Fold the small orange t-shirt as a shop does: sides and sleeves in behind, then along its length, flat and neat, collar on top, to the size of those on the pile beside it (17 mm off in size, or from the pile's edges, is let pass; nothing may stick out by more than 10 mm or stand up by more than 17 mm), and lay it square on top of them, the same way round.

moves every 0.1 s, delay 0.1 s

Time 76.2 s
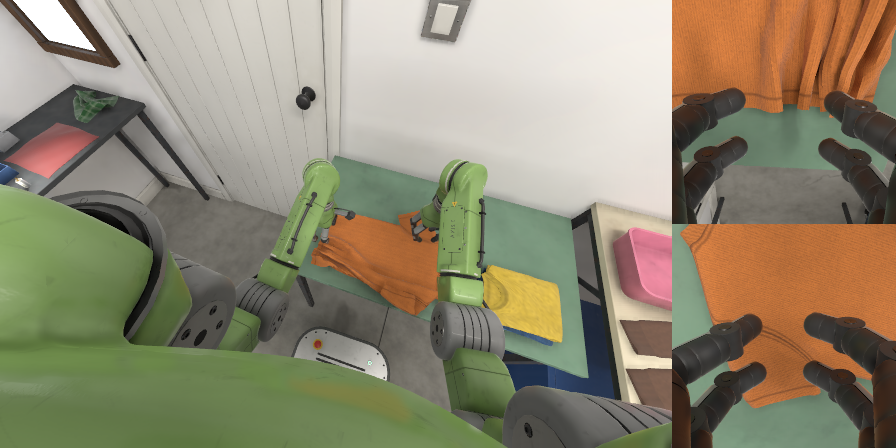C561 R566666339500600499400500495026t519479647i518521646m482521647r482479647e554616264 L489673346500600500470500405050t518533647i518467647m482467646r482533647e460624276

R502500510500484500500 L502500508
R502500510500484500500 L502500508
R502502510501483500500 L502500508
R501502510501483500500 L502500508
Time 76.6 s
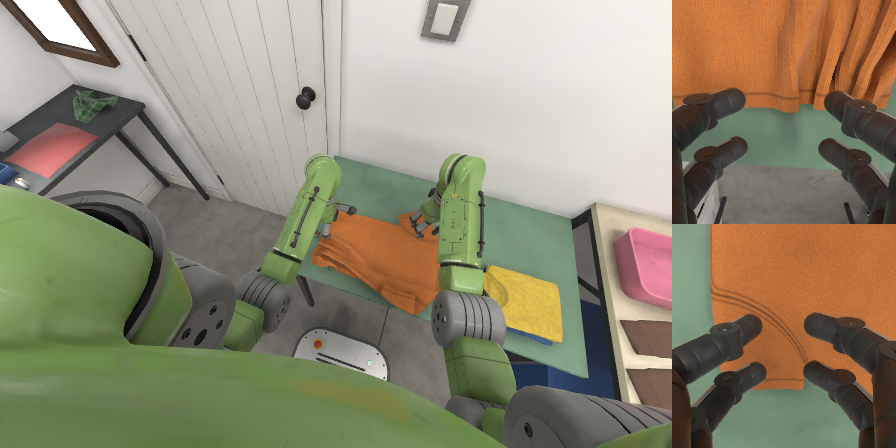C561 R567667344500600499405499470026t519479647i518521646m482521647r482479647e555614269 L490673350500600500470500405050t518533647i518467647m482467646r482533647e461624280

R502502510501484500500e501493510 L502501507
R502502509501484500500 L502501508
R501503509500484500500 L502501508
R501503509500484500500 L502501508
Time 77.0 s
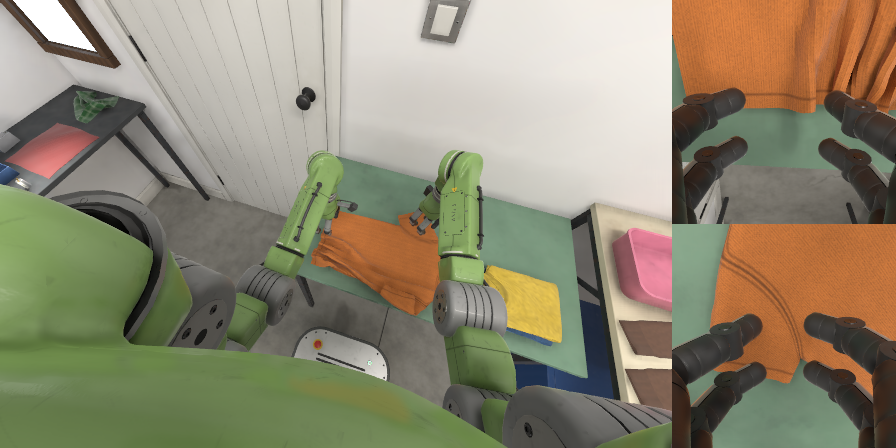C561 R568669348500600500415499447026t519479647i518521646m482521647r482479647e555612273 L491675353500600500470500405050t518533647i518467647m482467646r482533647e463624283

R502503510501484500500 L502501508
R502504509501484500500 L502502507
R502504509501484500500 L503501507
R501504509500484500500 L502502507
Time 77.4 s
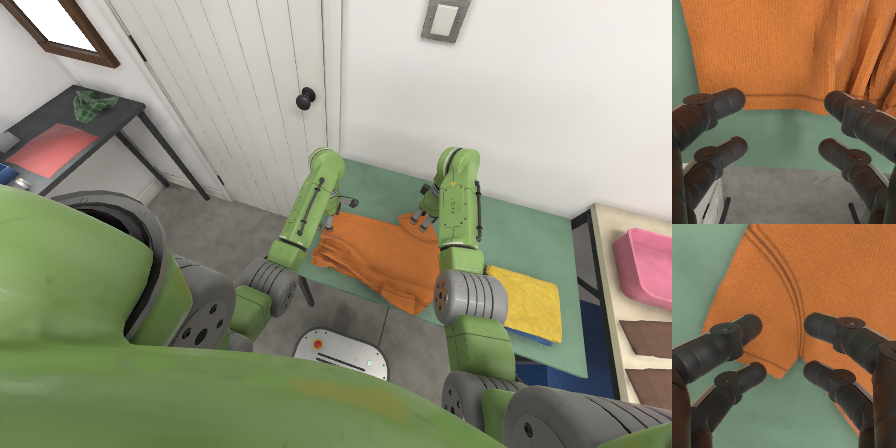C561 R569671353499600500431499428026t519479647i518521646m482521647r482479647e556611277 L492675357500600500470500405050t518533647i518467647m482467646r482533647e464623286

R501504509501485499500 L502502508
R501505508501485500500 L502502508
R501505508500484500500 L502502508
R502504509501484500500 L502503507e503502509
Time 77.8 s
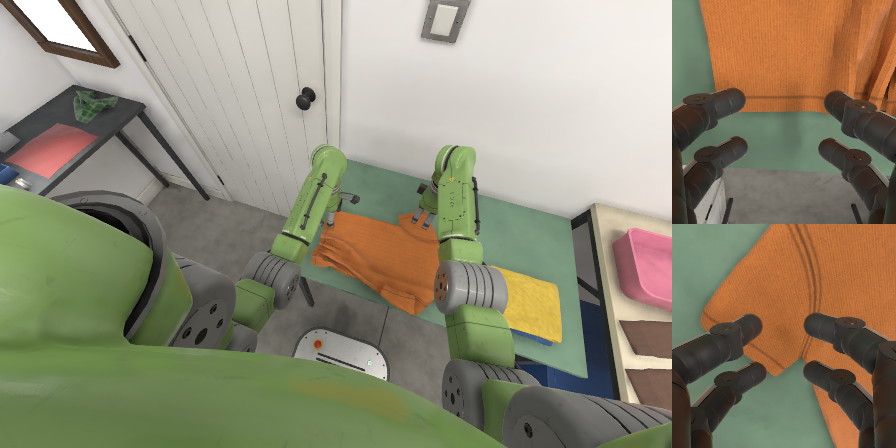C561 R570673357500600499450499413026t519479647i518521646m482521647r482479647e557609282 L493677361500600500470500405050t518533647i518467647m482467646r482533647e465623290

R501505509501485500500 L502503507e503502509
R502505508500486500500e502492511 L502503507e503501509
R501505508500486500500 L502502508e503499509
R501505508501485500500 L502503508
